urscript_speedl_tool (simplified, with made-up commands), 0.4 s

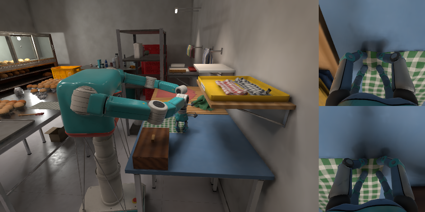R 135 555 942, 0 100 0, -78 0 -63, 32, tips 0 -22 123, 23 0 123, 0 23 122, -23 0 123. L 153 555 1137, 0 100 0, 62 0 -78, 32, tips 0 22 123, 22 0 123, 0 -23 123, -24 0 123. Base. Camera 567, -1 38 93, 100 2 0

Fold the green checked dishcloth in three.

right: speedl(in_tool([-0.012, -0.002, 0.001, 0.00, 0.00, 0.00]), a=5)
right: rq_move(217)
right: set_thumb([0.000, 0.017, 0.001])
right: set_index([-0.015, 0.000, 0.001])
right: set_middle([0.000, -0.016, 0.001])
right: set_ring([0.016, 0.000, 0.001])
left: speedl(in_tool([-0.012, 0.000, 0.000, 0.00, 0.00, 0.00]), a=5)
left: rq_move(213)
left: set_thumb([0.000, -0.013, 0.002])
left: set_index([-0.013, 0.000, 0.002])
left: set_middle([0.000, 0.014, 0.002])
left: set_ring([0.014, 0.000, 0.003])
set_base([0.000, 0.000, 0.000])
